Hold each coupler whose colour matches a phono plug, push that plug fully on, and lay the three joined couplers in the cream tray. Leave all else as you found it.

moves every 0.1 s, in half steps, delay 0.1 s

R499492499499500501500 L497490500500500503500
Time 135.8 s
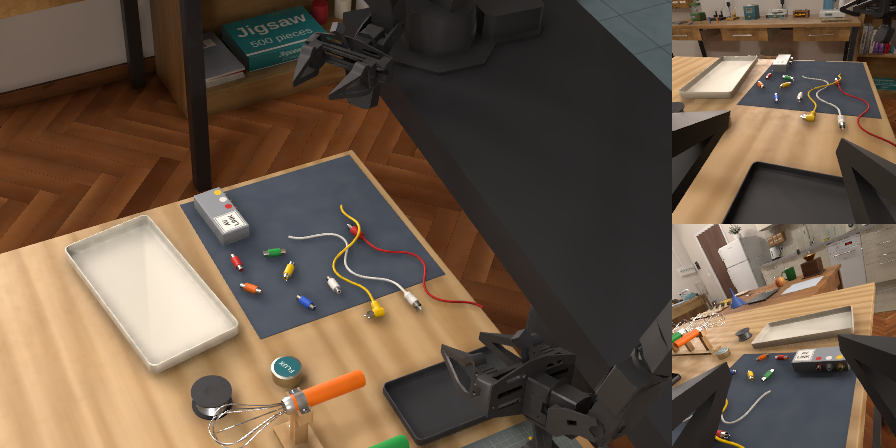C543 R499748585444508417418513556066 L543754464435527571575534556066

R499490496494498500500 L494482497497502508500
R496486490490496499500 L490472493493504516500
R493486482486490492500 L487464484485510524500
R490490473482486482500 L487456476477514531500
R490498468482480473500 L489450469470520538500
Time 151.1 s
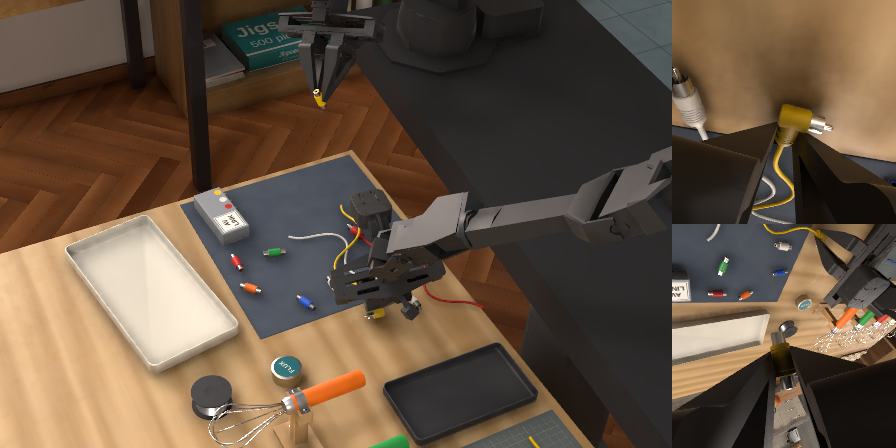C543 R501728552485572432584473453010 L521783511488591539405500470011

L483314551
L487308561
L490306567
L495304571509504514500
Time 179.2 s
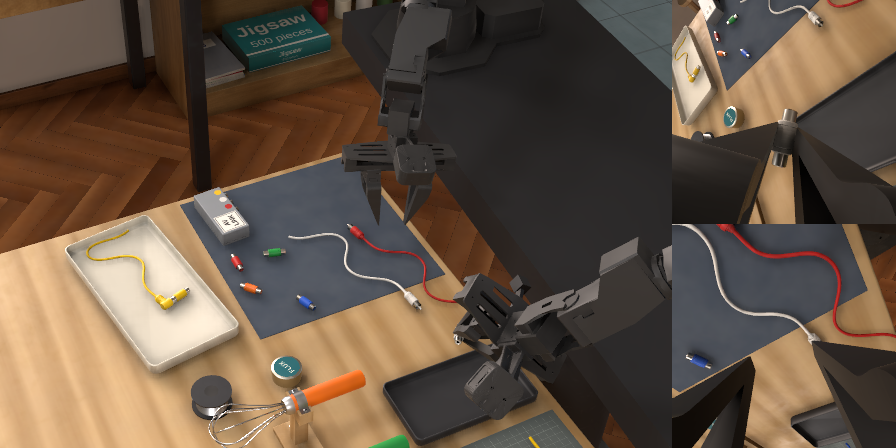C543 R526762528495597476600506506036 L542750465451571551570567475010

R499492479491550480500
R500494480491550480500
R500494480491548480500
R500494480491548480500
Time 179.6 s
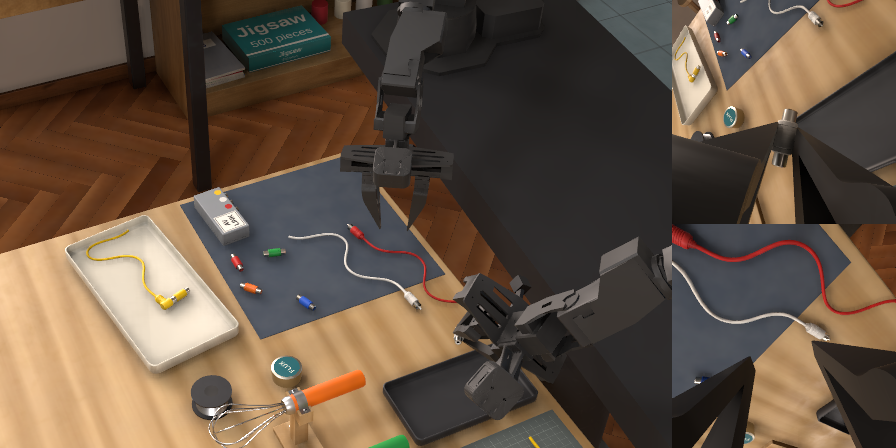C543 R527763527499597475598497483036 L542750465451571551570567475010

R499494479491548480500
R499494479494548480500
R500492477494548480500
R500492477494548480500
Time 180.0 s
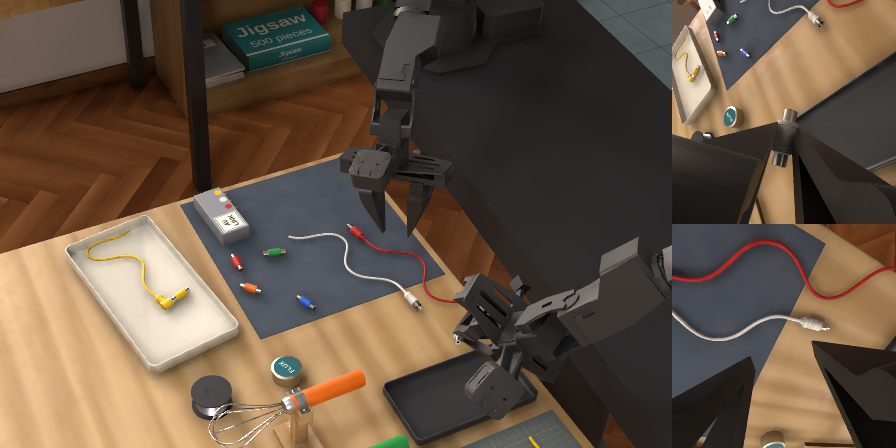C543 R527765525503596473590486458036 L542750465451571551570567475010

R501492479496548479500
R499492479496548479500
R499492479496548479500
R499492479496548479500
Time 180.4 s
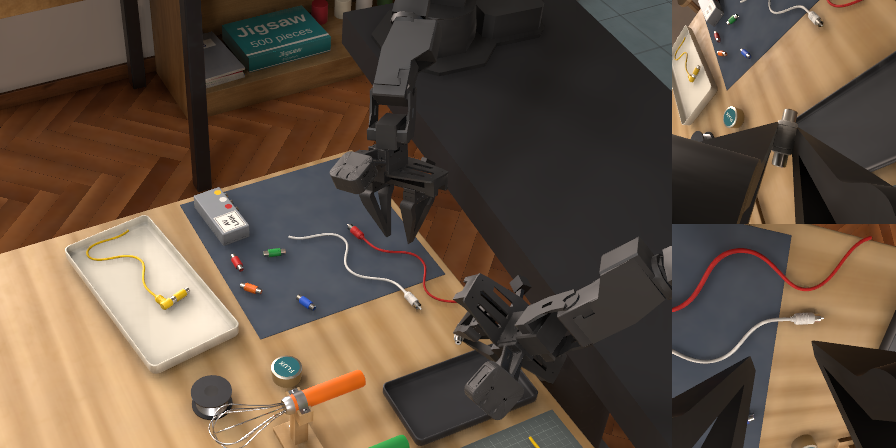C543 R528766524507596472571476434036 L542750465451571551570567475010

R499492479496548479500
R497492477496548479500
R497494477496548479500 L496474499
R499494479496548479500
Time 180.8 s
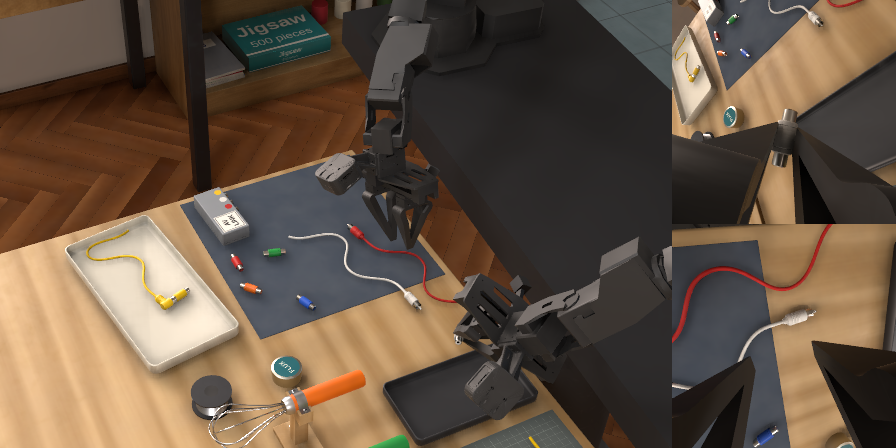C543 R529767523510595471552470420036 L542750465451571551570567475010

R499494479497548480500
R500492480499548479500
R499492482499548479500
R497492480499548479500
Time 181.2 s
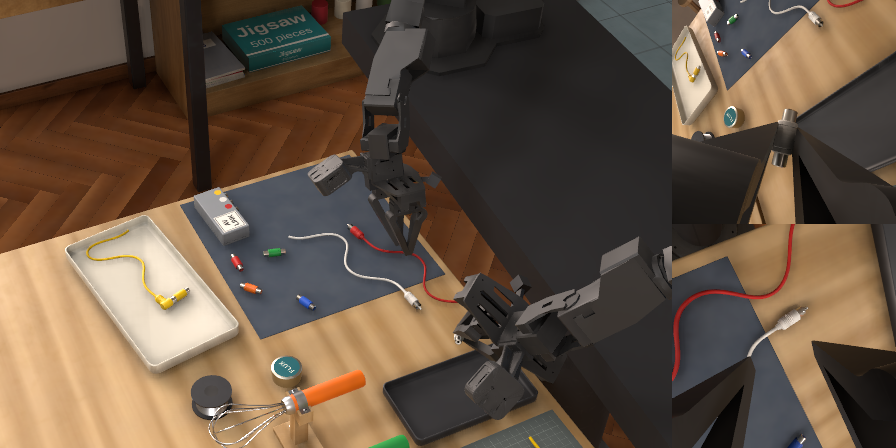C543 R530768521514594469522466408036 L542750465451571551570567475010

R496492479499548479500
R499492479499548479500
R499492479500548477500
R499492479500548477500
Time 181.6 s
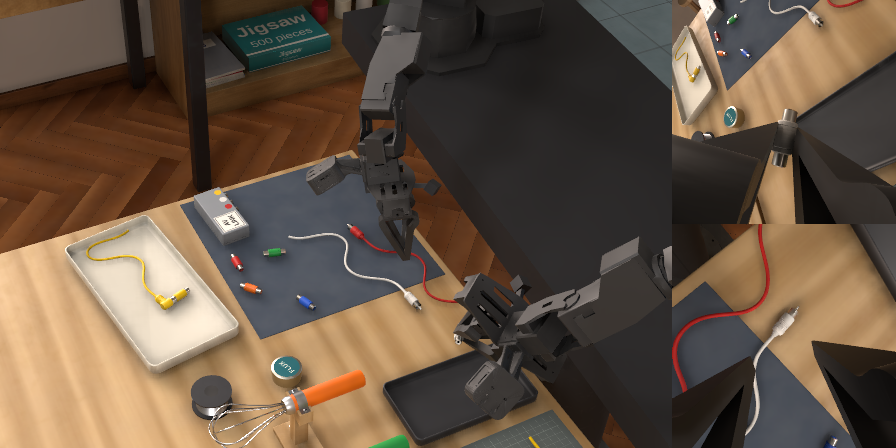C543 R530770520517593467493468406036 L542750465451571551570567475010

R499492479500546477500 L496476499
R497492477500546477500
R497492477500546477500
R497492477500548477500
